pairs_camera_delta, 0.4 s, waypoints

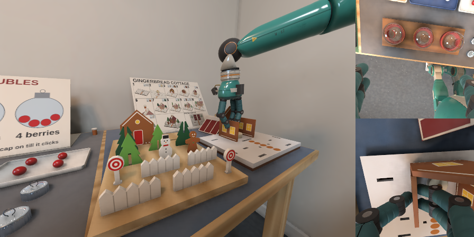R 183 19 421, 8 97 22, 88 -17 45, 2, tips 0 -10 145, 12 9 146, -12 9 146. L -416 -116 -78, 0 98 18, 83 -10 55, 126, tips 0 75 145, 12 -74 147, -12 -74 147. Base. Head -34 10. Camera 168, 0 -98 -18

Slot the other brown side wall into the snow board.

R: position x=+0 y=+2 z=+0 rotation rx=-0.1 ry=+0.4 rz=+0.6 grip=+12 thumb thumb_x=+0 thumb_y=-6 thumb_z=+0 index index_x=+0 index_y=+7 index_z=+0 middle middle_x=+0 middle_y=+7 middle_z=+0 | L: position x=+0 y=+0 z=+0 | base forward=+0 left=+0 turn_left=+0.0 | head pan=-0.1 tilt=+0.1
